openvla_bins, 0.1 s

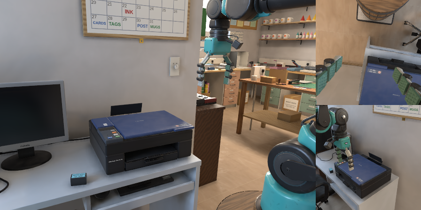R 207 -79 830, -2 95 30, -91 11 -41, 104. Camera 477, 2 -97 -26

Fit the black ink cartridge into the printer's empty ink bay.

110 134 125 129 130 129 218
